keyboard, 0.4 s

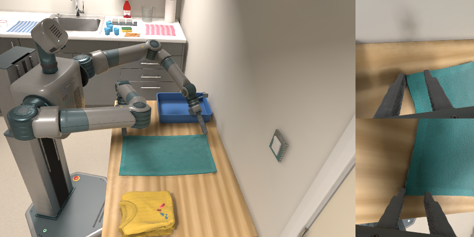R -221 981 1124, 5 93 -36, 12 -37 -92, 40. L 244 982 1184, 45 77 -46, 0 -51 -86, 40. Base. Camera 1798, 5 61 79, 100 -8 0

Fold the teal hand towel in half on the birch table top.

R> a2 r14 w9 i3 j1 z5 L> a2 r11 w10 z5
